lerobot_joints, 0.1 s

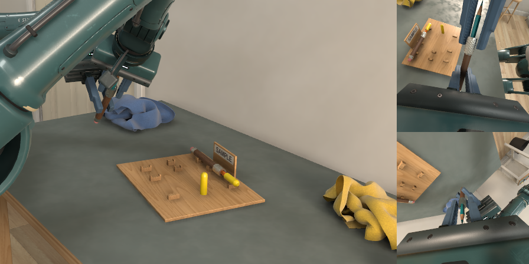R joints 132 12 -120 106 -23 24 -7, 378 130 962, 0 71 -71, -85 37 38, 24. L joints 82 73 -75 118 -55 67 -51, 381 179 915, -1 -71 -71, -100 1 0, 13. Torso joints 255. Base. Camera 3 -805 1226, 49 81 -33, 86 -51 3
{"right_j1.pos": 131.7, "right_j2.pos": 12.3, "right_j3.pos": -120.5, "right_j4.pos": 106.0, "right_j5.pos": -22.6, "right_j6.pos": 23.8, "right_j7.pos": -7.1, "right_grip.pos": 22, "left_j1.pos": 81.9, "left_j2.pos": 73.3, "left_j3.pos": -74.6, "left_j4.pos": 118.2, "left_j5.pos": -55.0, "left_j6.pos": 66.9, "left_j7.pos": -50.7, "left_grip.pos": 12, "t1.pos": 254.9, "forward.pos": 0.0, "left.pos": 0.0, "turn_left.pos": 0.0}

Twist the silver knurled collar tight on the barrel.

{"right_j1.pos": 127.3, "right_j2.pos": 14.6, "right_j3.pos": -115.6, "right_j4.pos": 106.1, "right_j5.pos": -35.8, "right_j6.pos": 26.2, "right_j7.pos": -27.1, "right_grip.pos": 22, "left_j1.pos": 81.9, "left_j2.pos": 73.3, "left_j3.pos": -74.6, "left_j4.pos": 118.2, "left_j5.pos": -55.0, "left_j6.pos": 67.0, "left_j7.pos": -50.7, "left_grip.pos": 0, "t1.pos": 254.9, "forward.pos": -0.2, "left.pos": -0.2, "turn_left.pos": 0.0}
